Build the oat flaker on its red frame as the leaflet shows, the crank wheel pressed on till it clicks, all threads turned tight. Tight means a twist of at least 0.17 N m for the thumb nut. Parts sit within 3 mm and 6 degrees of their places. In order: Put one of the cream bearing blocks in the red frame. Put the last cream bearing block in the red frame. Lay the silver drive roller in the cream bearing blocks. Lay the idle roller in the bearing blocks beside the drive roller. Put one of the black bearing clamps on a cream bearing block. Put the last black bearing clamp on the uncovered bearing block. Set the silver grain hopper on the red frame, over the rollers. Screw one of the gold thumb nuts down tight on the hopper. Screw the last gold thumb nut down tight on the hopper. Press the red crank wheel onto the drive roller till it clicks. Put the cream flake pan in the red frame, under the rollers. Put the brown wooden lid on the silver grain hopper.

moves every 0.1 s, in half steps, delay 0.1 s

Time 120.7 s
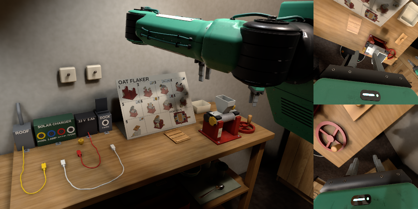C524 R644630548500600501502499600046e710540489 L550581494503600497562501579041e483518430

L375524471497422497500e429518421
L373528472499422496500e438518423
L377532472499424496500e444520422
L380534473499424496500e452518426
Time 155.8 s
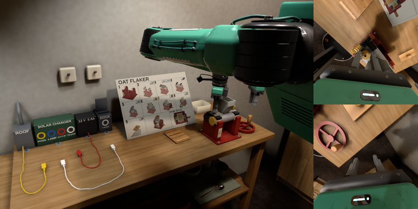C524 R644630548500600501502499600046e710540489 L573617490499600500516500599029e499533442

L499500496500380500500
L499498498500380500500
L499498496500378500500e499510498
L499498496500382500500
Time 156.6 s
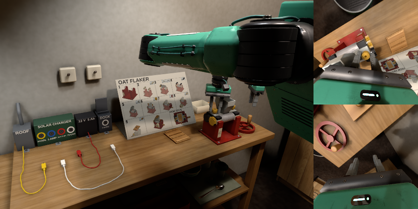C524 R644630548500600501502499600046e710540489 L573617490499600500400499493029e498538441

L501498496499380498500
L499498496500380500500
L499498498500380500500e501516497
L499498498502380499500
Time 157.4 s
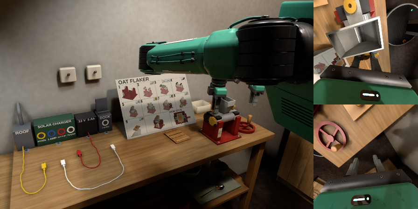C524 R644630548500600501502499600046e710540489 L573617490500600500514500401029e497545439

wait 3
L499498496
hold
hold
L497500497502512499485
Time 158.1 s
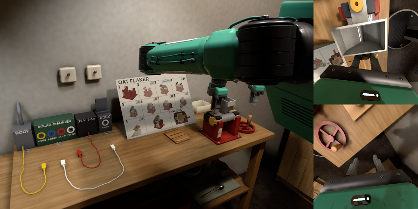C524 R644630548500600501502499600046e710540489 L573617490500600500516500401029e497545439

L496500495502528499500
L496498495500562500500
L498498494501594502500e502484506
L498498494501610502500
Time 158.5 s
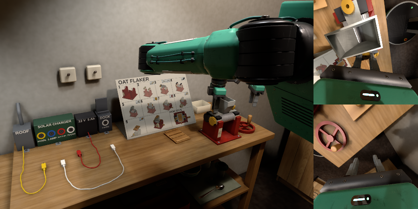C524 R645630548500600501502499600046e710540489 L573617490500600500482500402022e497543439

L498498494500610500500e508482510
L498498494500610500500
L498498494500612500500
L498498494501612502500e507484508
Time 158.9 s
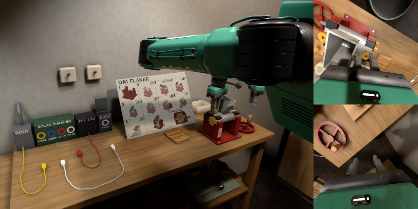C524 R645630548500600501502499600046e710540489 L573617490500600500415500447022e497540440

L498498494501612502500
L498498494501610502500
L496498495501612502500e506488506
L495498493501612502500
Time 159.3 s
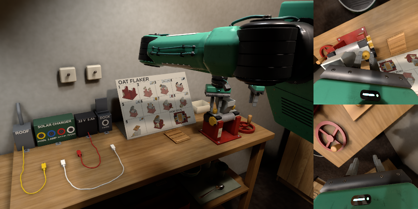C524 R644630548500600501502499600046e710540489 L573618490500600500404500527022e498537441

L495498493501610502500
L496498495501610502500e506490506
L496498495501612502500
L496498495501612502500e506486506
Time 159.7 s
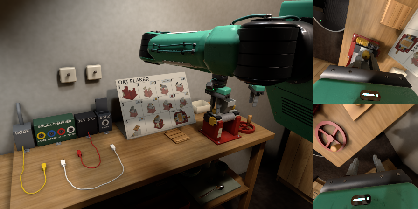C524 R645630548500600501502499600046e710540489 L573618490500600500446500584022e498535441

L496498495501612502500
L496498495501612502500
L496498495503612501500e503492503
L496498495503612501500
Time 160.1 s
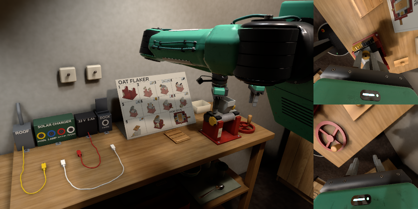C524 R644630548500600501502499600046e710540489 L573618490500600499536501593022e499532442

L496498495503612501500e503490503
L497498497503612501500
L497498497501612502500e503490503
L497498497501612502500
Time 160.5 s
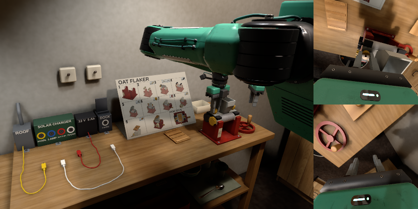C524 R644630548500600501502499600046e710540489 L573618490499600500589501545022e499531443

L497498497501606502500
L497498497500584500500e506494504
L497498497500558500500
L499498496500534500500
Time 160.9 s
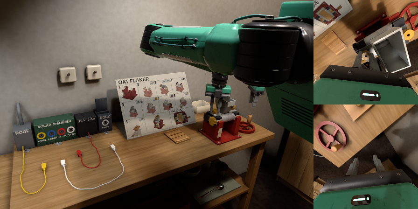C524 R644630548500600501502499600046e710540489 L573618490499600500597501474022e500529443

hold
hold
L499498496502504499510
L499498496502504499506
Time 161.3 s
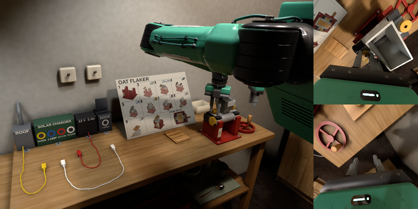C524 R644630548500600501502499600046e710540489 L573618490499600500592500461023e499529443

hold
hold
R497496492 L499494498
R484492474 L499464498
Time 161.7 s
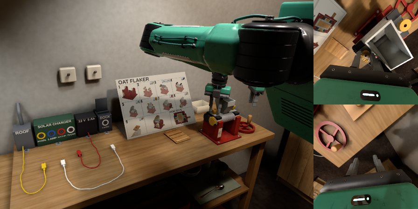C524 R644630548500600501502499600046e710540489 L573618490500600500592500460029e499529443

R469486450 L496432495
R451480422500498500500 L490426484500504500500
R441480407498496501500e496500501 L483442470500510500500e477464485
R436486400498496501500e484494508 L475470460500516500500
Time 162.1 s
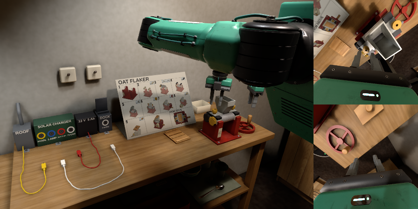C524 R638628538500600501501499600046e712539488 L572607489500600500591501459029e497523441

R440496405497496499500 L472496459500518500500
R453508430 L480506469500514500500
R472516457 L489504483
R488514479 L495502493
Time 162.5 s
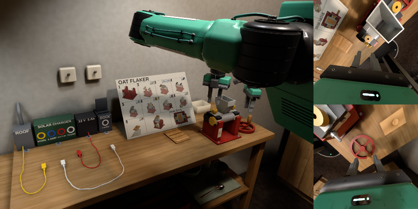C524 R626627519500600500499500600046e709539489 L567604481500600501586501448029e491520437

R497508491
R501504496
L501498496
hold
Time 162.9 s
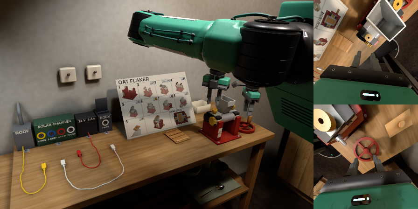C524 R624630516500600500499500600046e708540490 L567604481500600501585501448029e490520436

hold
hold
hold
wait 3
R501516497
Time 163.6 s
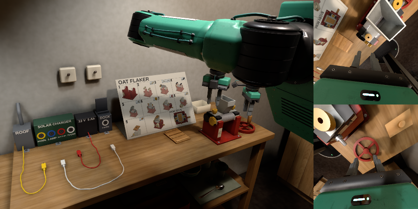C524 R624630516500600500499500600046e708540490 L567604481500600501585501448029e490520436

R502536499
R499546498500498500500
R499548498
R501548497
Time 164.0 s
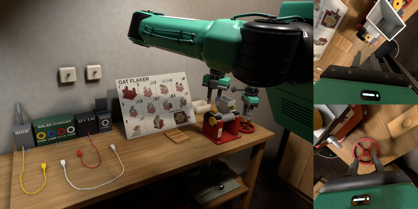C524 R625639516500600499498501600046e705545489 L567604481500600501585501448029e490520436

R502548499
R501544497
R499536498
R499520498503500501500
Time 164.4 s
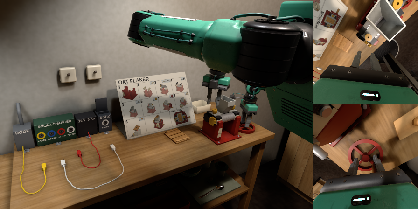C524 R625649516500600499498501600046e703550489 L567604481500600501585501448029e490520436

hold
hold
R501498497500500500469
hold
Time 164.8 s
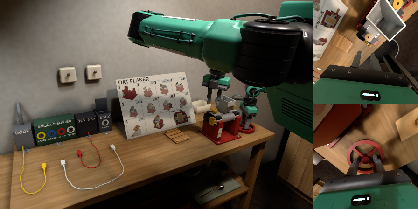C524 R625650517499600500498500600044e703551489 L567604481500600501585501448029e490520436

hold
hold
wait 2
R495470504499500503500
R486440516494502506500
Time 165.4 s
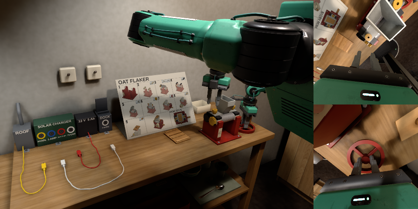C524 R625648517499600500498500600025e704550489 L567604481500600500585501448029e490520436

R466426546484502521500
R445428571474504535500
R433434584465506551500
R431440580457506564500
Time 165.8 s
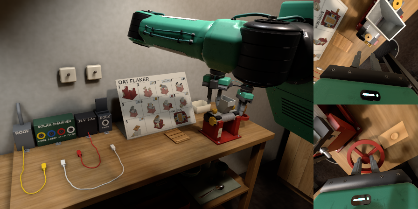C524 R614633531474595481498519598025e701550490 L567604481500600501585501448029e490520436

R446448549454508574500
R467456510453508576500
R499466462452508579500
R523474423454508578500
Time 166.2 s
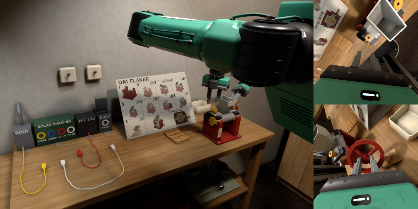C524 R606624537433562458487545588025e696560488 L566604481500600500585501448029e490520436

R546486398459508570500
R553496389466506559500
R544508410474504541500
R529516439484500525500
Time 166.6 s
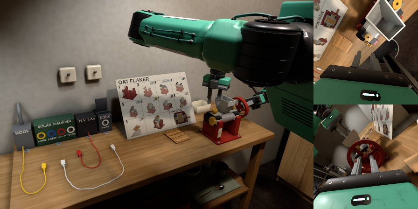C524 R617623515412508453465557574025e712581469 L567604481500600501585501448029e490520436

R511514466494498513500
R503510484
R501504491498500501500
hold
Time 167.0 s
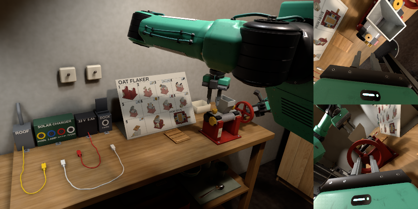C524 R619626511412501452461557573025e713584466 L567604481500600500585501448029e490520436

L501498496500502500500
R499498496
hold
L497498499
